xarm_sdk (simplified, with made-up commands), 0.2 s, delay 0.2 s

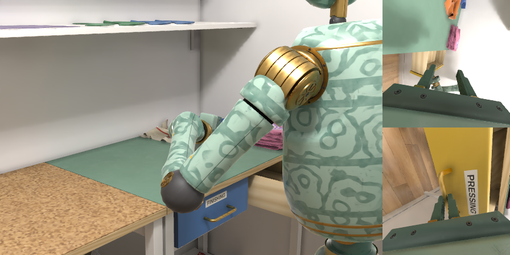R 199 -418 699, 74 -1 -67, 67 0 74, 10. L 428 -38 944, 9 -94 -33, 0 -33 94, 51. Base. Camera -367 1055 1312, 63 -74 -24, -76 -64 0
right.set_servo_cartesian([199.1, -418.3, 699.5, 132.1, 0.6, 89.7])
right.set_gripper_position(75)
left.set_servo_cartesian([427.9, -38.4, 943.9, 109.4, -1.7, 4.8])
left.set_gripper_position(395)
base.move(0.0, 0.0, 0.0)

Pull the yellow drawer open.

right.set_servo_cartesian([184.0, -417.0, 699.2, 133.0, 0.0, 90.2])
right.set_gripper_position(1)
left.set_servo_cartesian([427.2, -38.1, 944.2, 109.4, -1.7, 4.8])
base.move(0.1, 0.0, 0.0)
